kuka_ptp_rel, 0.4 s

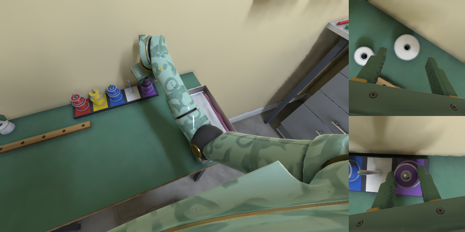R joints 42 -14 -9 84 140 109 142, 624 -76 79, 48 13 -87, 26 -96 0, 34. L joints 44 51 -29 84 67 -88 60, 600 467 75, 47 17 -87, 34 -94 0, 63. Torso joints 302. Base. Head -20 57. Camera 146 -24 523, 51 -19 -84, -35 -94 0

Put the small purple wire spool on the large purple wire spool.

R: PTP_REL {A1 -0.80, A2 -0.49, A3 0.60, A4 -0.79, A5 0.37, A6 -2.17, A7 0.48}
R: GRIP(0.0)
